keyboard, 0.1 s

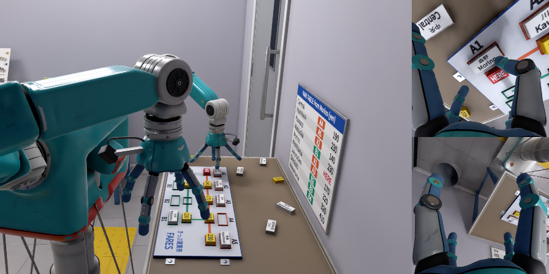R -60 317 517, 0 100 0, 32 0 95, 126, tips 0 -73 123, 72 0 123, 0 72 123, -72 0 123. L 55 563 1234, 1 100 0, 14 0 -99, 61, tips 0 37 124, 95 0 110, 0 -37 124, -93 0 111. Base. Camera 1435, 1 35 94, 100 -3 0

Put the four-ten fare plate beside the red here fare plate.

L> a12 w16 q7 x1 thumb 0 -3 0 middle 0 3 0
